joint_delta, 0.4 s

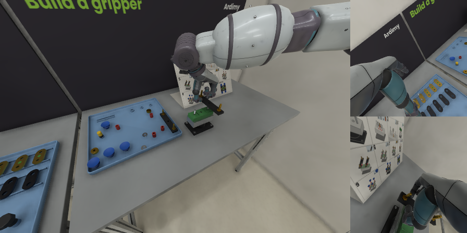R joints 148 47 -115 115 84 -110 137, 657 -278 122, -11 -2 -99, 23 -97 0, 13, tips 24 34 133, 26 79 135, 9 56 79. L joints 44 82 37 115 88 -104 21, 506 547 357, 0 0 -100, -100 0 0, 119, tips 21 14 152, 30 -130 154, 6 -130 154. Torso joints 364. Base. Head -15 42. Camera 238 -21 440, 72 -19 -67, -26 -97 0

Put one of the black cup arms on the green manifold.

R492500498501493505504487t501510496i502488495m500500500 B500500500 E501500
